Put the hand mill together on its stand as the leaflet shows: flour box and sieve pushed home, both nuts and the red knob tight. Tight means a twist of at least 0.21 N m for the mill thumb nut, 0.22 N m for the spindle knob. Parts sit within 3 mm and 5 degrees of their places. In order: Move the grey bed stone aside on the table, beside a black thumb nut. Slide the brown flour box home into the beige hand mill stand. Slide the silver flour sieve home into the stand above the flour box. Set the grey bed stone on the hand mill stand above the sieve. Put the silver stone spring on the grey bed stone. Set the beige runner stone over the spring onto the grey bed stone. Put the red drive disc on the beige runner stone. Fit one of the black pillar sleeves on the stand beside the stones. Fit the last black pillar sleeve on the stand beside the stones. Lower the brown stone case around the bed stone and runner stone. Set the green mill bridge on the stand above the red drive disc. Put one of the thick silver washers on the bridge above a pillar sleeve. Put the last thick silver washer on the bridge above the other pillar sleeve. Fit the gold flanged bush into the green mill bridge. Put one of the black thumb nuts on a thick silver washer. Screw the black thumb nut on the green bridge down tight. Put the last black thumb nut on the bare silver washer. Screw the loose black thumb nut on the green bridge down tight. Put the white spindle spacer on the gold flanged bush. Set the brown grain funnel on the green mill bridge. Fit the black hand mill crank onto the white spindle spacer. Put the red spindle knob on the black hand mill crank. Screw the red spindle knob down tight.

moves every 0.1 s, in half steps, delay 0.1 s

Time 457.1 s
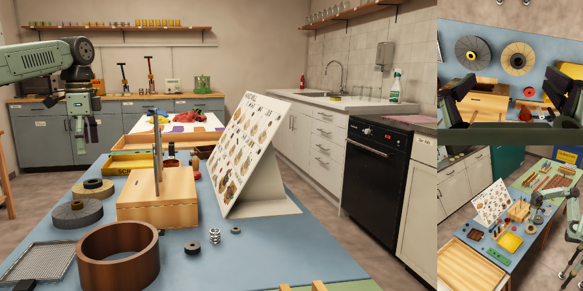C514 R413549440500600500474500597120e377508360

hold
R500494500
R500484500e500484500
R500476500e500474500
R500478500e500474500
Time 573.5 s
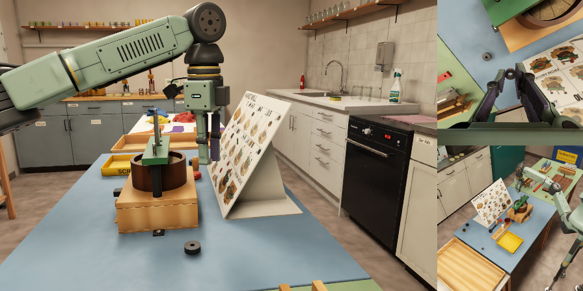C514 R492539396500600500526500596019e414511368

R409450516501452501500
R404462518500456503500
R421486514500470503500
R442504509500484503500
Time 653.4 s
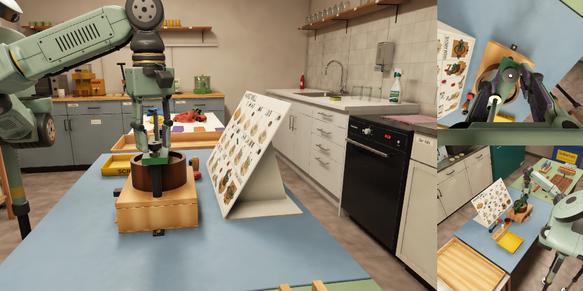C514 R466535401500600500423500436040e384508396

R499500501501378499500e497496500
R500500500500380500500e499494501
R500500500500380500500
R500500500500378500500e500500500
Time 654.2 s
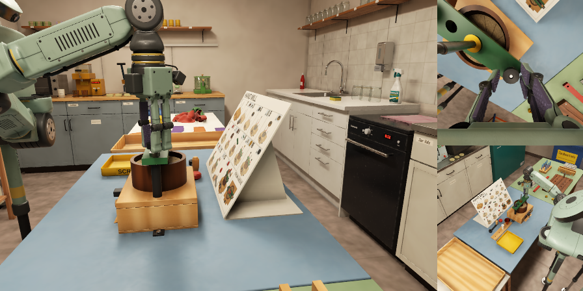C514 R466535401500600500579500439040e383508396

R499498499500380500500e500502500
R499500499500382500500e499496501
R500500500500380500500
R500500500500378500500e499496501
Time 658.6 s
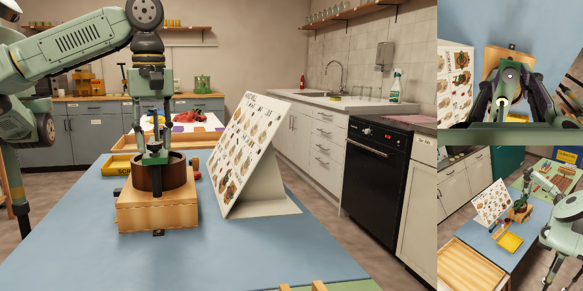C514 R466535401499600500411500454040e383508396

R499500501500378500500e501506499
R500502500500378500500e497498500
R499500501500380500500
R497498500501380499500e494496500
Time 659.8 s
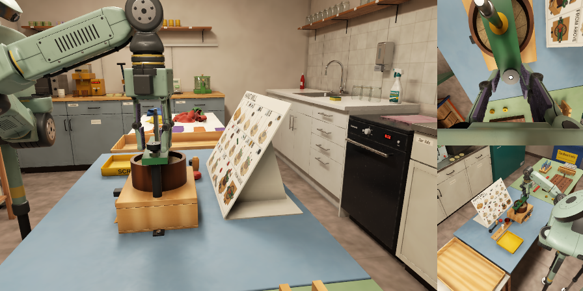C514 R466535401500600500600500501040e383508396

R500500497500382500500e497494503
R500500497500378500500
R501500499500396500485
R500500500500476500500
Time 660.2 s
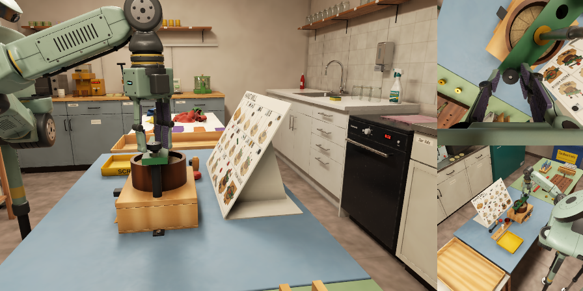C514 R466535401500600501562500579040e383509396

R501500501500570500500
R499500501500614500500
R499500501500620500500
R499500501499618501500e497490503
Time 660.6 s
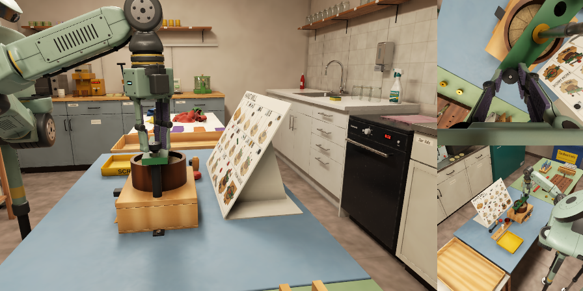C514 R466535401500600501580500560030e382508396

R500500500499620501493e503500500
R500500500500624500504
R500500500500620500500e501498501
R500500500500620500500e504506498
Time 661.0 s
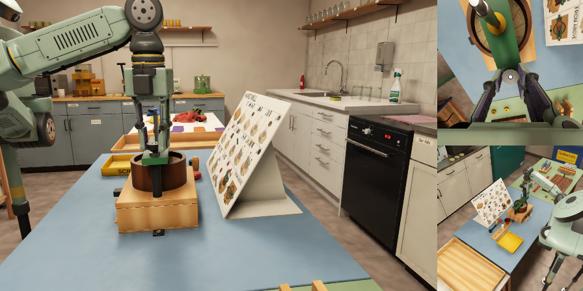C514 R466535401500600500597500476029e382506397

R500500500500620500500e501504499
R499500501501620501500e500500500
R499500501501622501500e501498501
R497500500500622503500e501500501
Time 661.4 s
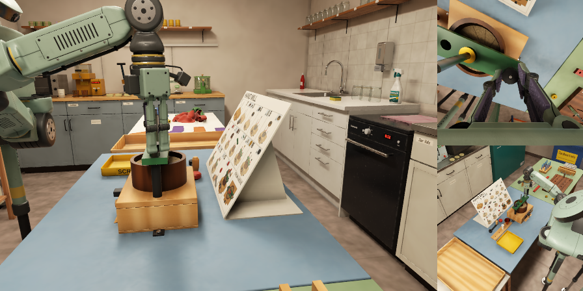C514 R466535401500600500542500409029e382507397

R497500500500620503500e500500500
R497500500501622501500e500500500
R497500500500622500500e500500500
R497500500500620503500e500502500
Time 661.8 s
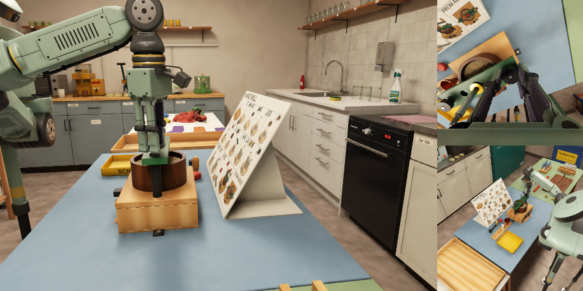C514 R467535401500600500455500411029e382506397

R497500500501620501500e501502499
R499500501501620501500e500500500
R497500503500620503500e499498501
R497500503499622501500e500500500
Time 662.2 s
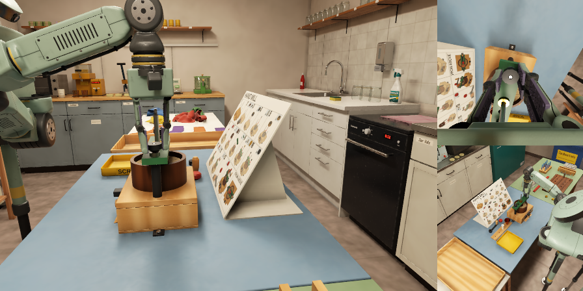C514 R466535401500600500402500479029e382507397

R497500503501620501500e501504499
R497500503501622501500e500500500
R497500503501612501500e500500500
R499500501501568501500
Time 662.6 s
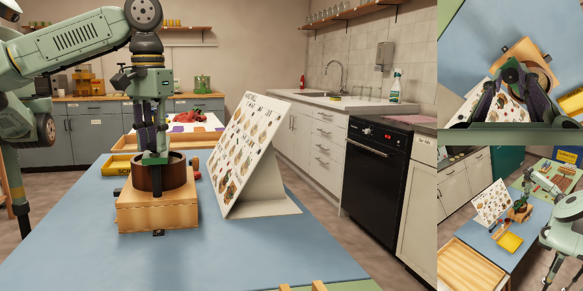C514 R466535400500600500423500564029e382507397

R499500501501526501500
hold
hold
R500500503500448500511
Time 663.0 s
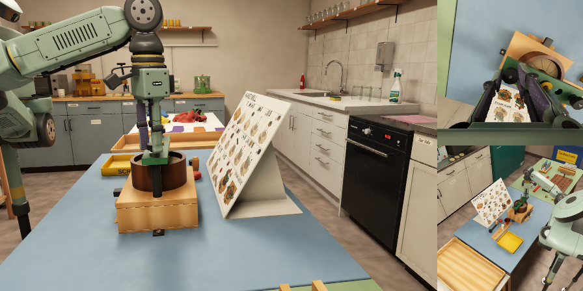C514 R466535400500600500447500585029e382506397

R500500503500398500500
R500500503501380501500e504508498
R501500501500378500500
R501500501500378500500e503504500
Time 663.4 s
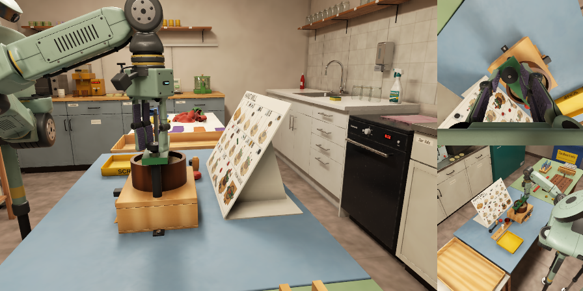C514 R466535401500600500409499542040e383508396

R500500500500380500500e499496501
R500500500500382500500
R501500501501380499500e501502499
R501502501501378499500e499494501
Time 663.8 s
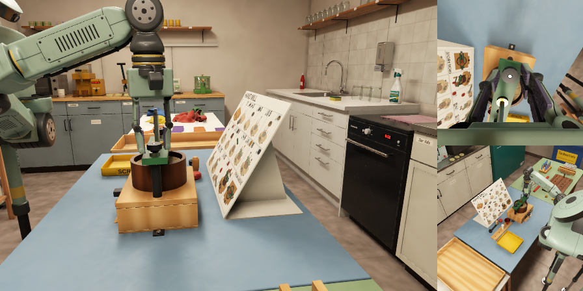C514 R466535401500600500410500456040e383509396

R499500501500378500500
R499498501500378500500e499496501
R500500500500378500500e499496501
R500500500500382500500
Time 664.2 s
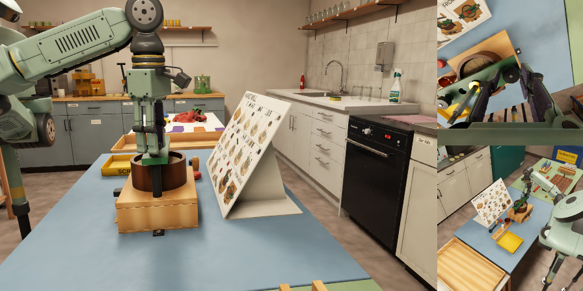C514 R466535401500600501480500402040e383508396

R500500500500378500500e500500500
R500500500501380499500e497496500
R497500500501380499500e496498499
R497500500500380500500e497496500
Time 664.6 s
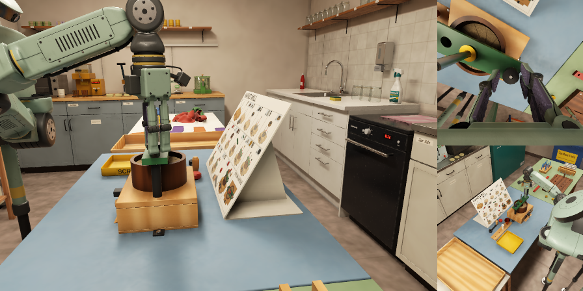C514 R466535401500600500564500423040e383508396

R499500499500382500500
R499500499500380500500e501504499
R500500500500380500500e499496501
R500500500500378500500
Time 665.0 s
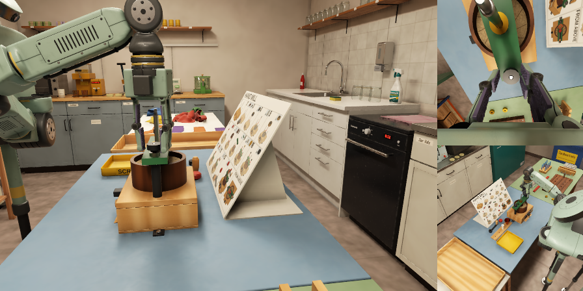C514 R466535401500600501600500501040e383509396

R500500500500378500500e499496501
R501500499500382500500e496494502
R499498499500398500485
R500500500500478500500
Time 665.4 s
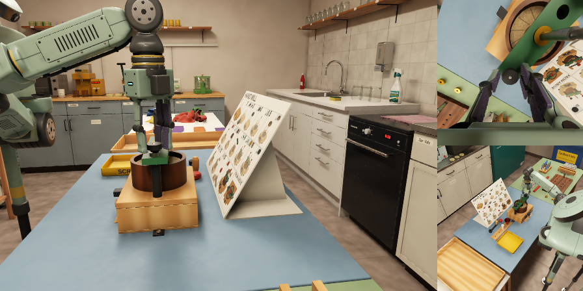C514 R466535401500600500562500579040e383508396

R500502500500568500500
R500500500500612500500
R500500500500618500500e497492503
R500500500500624500500
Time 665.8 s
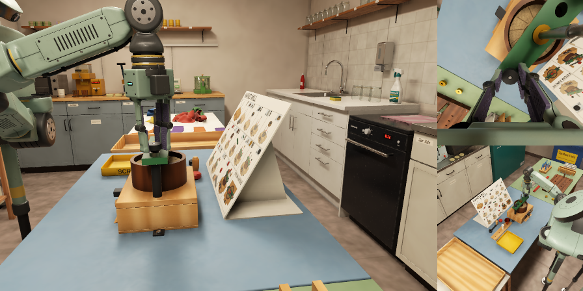C514 R466535401500600500579500561030e382507397

R500500500500622500492e500500500
R497500500500622500500e501504499
R497500500500620500500e501504499
R497500500500620500500
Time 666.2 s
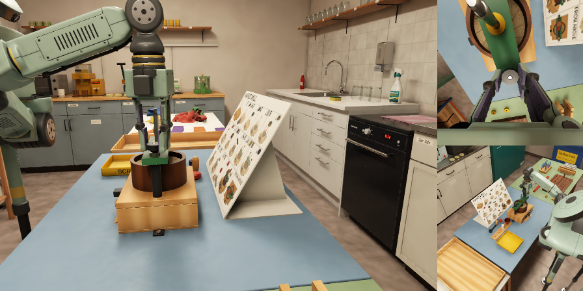C514 R466535401500600500597500475030e382507397

R497500500499618501500e500498500
R497500500500620503500e504506498
R497500500501622501500e501504499
R496500502501622501500e500502500
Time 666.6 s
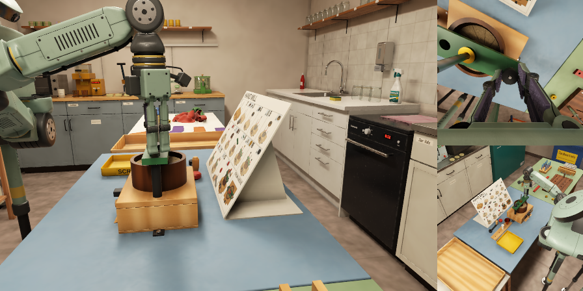C514 R467535401500600500542500409030e382506397

R496500502501618501500e500500500
R496500502501620501500e499500499
R497500503500622503500e503502500
R497500503500618503500e503502500
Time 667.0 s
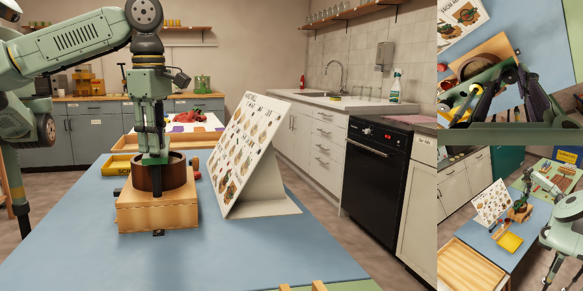C514 R467536401500600500454500411030e382506397

R497500503501618501500e500498500
R497500503500620500504e499500499
R497500503500618500500e501504499
R497500503501620501500e500500500
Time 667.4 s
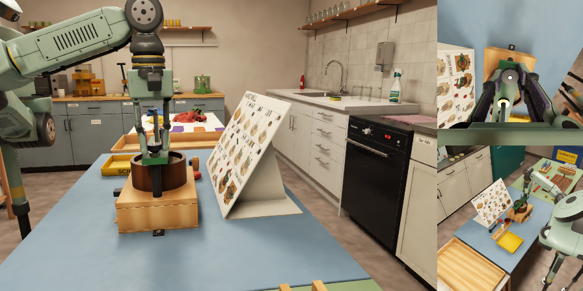C514 R466536401500600500402500480030e382506397

R499500501501620501500e501498501
R499500501500620500500e500500500
R499500501500612500500e501504499
R499500501500570500500
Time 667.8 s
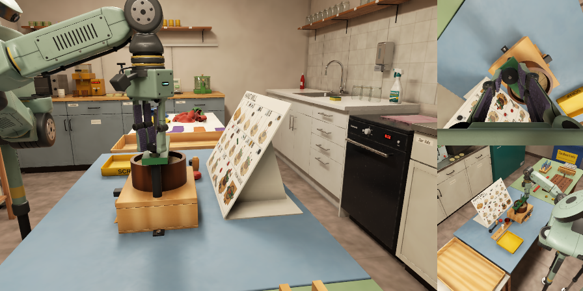C514 R466536401500600500423500564030e382506397

R500500503500526500500
hold
hold
R500500500500452500510
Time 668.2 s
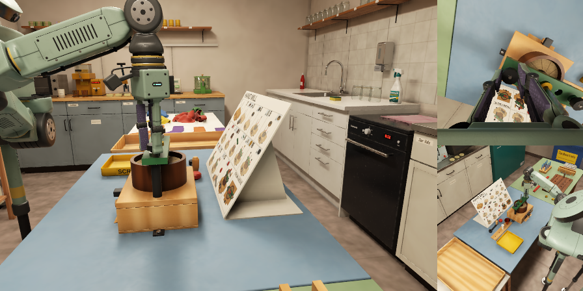C514 R466536401500600500447500585030e382507397

R501500501500406500500
R501500501500388500500e503504500
R500500500500386500500
R500498500500386500500e504504498
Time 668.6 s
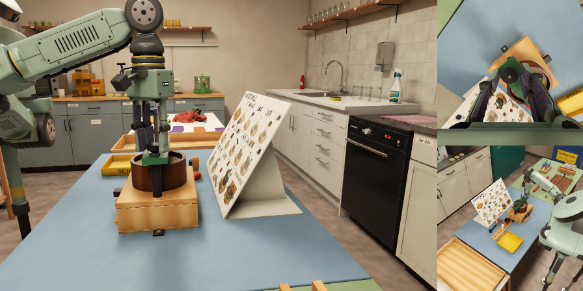C514 R466536401500600500411500545040e383508396

R501500501500386500500e501496501
R501500501500386500500
R500500500500388500500e501506499
R500502500501386499500e497496500
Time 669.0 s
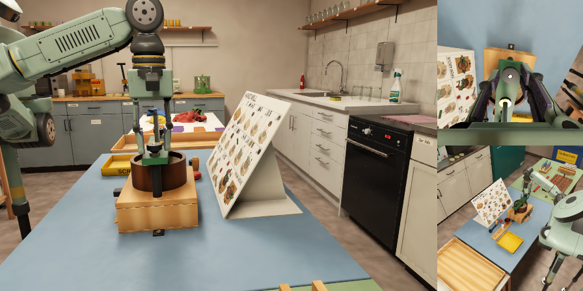C514 R466536401500600500411500454040e383509396

R499500501501386499500
R499498501500386500500e501504499
R501500501500390500500e500494503
R500502500500390500500
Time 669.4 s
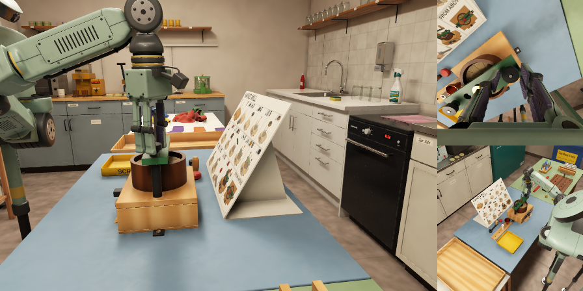C514 R466535401500600500466500406040e383509396

R499500499500386500500e497498500
R500500500500386500500e499494501
R499500501500388500500
R500500500500386500500e500502500
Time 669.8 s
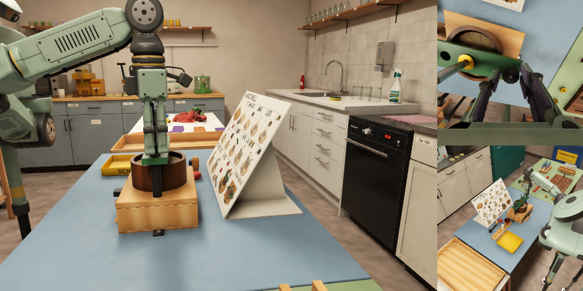C514 R466536401500600500546500411040e383508396

R500500500501388499500e496494502
R499498499501388499500
R499500499500388500500e501502499
R500502500500386500500e497496500
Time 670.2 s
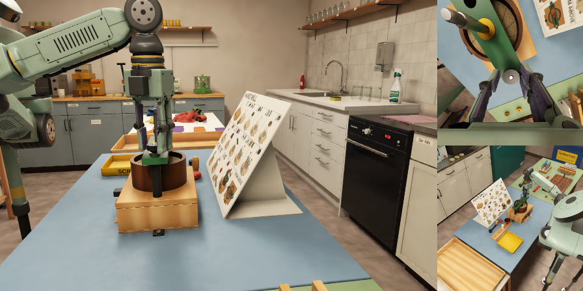C514 R466535401500600501597500475040e383509396

R500500500500386500500
R499500499500386500500e499496501
R500500500500388500500
R500498500500388500500e504508498
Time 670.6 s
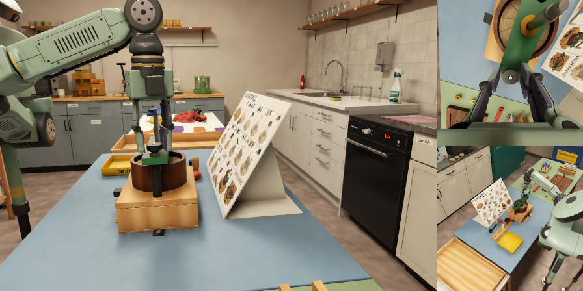C514 R466536401500600501583500556040e383508396

R501500499500394500460
R501502499500436500500
R500502500500476500500
hold
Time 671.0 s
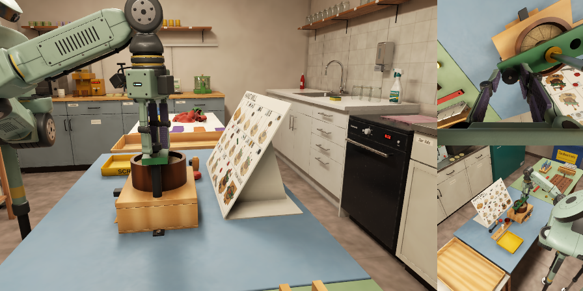C514 R466536401500600500528500596035e384511395

hold
hold
hold
hold
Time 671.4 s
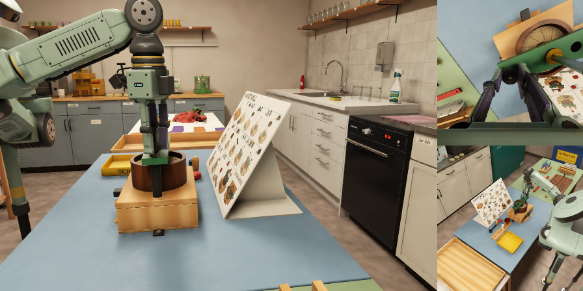C514 R466536401500600500527500596030e384511395

R499498501500546500500
R499498501500592500500
R499498501500612500500
R499498501500614500500
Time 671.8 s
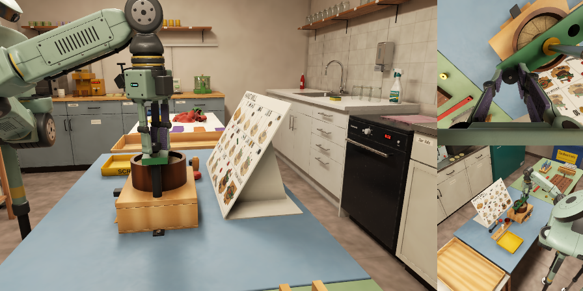C514 R466536401500600500556500583029e383509396

R499498501500612500500
R499500501500612500500e499496501
R499500501500614500500e504506498
R499500501501612501500
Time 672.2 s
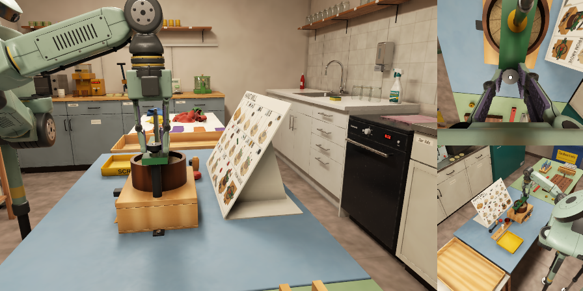C514 R466536401500600500599500514029e382506397

R499500501501614501500e500496500
R499500501501614501500e501502499
R499500501500614503500e503504500
R499500501500614503500e504500501
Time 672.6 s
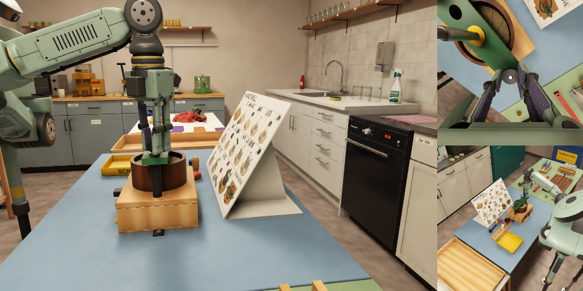C514 R466536401500600500578500437029e382506397

R499500501501614501500e503500500
R499500501500614500500e501504499
R499500501500614500500
R499500501501614501500e501498501
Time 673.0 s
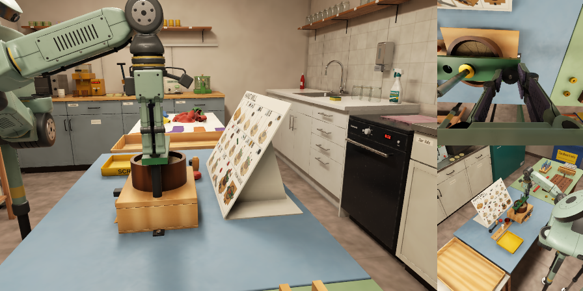C514 R466536401500600500506500400029e382507397

R499500501501610501500e503504500
R499500501501608501500e503502500
R499500501500584500500e501504499
R499500501500558500500
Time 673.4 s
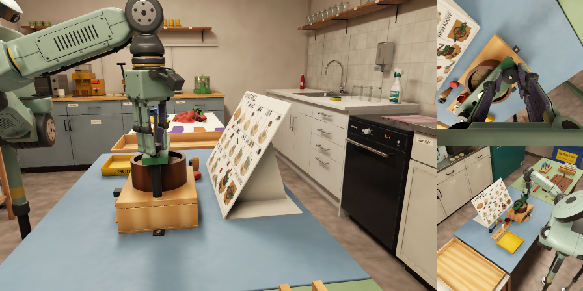C514 R466536401500600500430500428029e382507397

R499498501501546501500
R499498501501544501500
R499498501500544500500e503504497
R499498501500544500500
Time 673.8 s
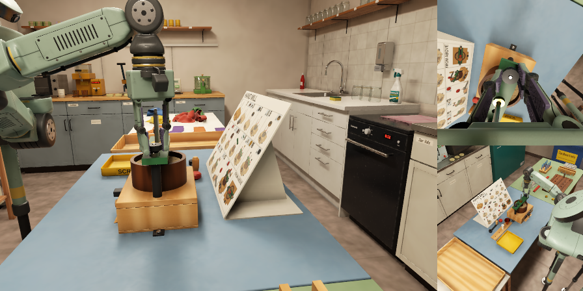C514 R466536401500600500409500459029e382506397

R499498501501544501500
R499498501501544501500e503504500
R499498501500544500500
R499498501500542500500
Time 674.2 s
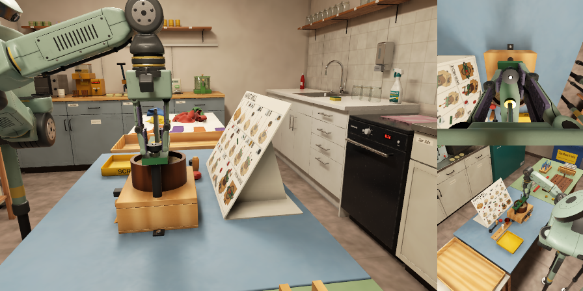C514 R466536401500600500400500491029e382507397

R499498501500534500500
R500500500500498500500
hold
hold
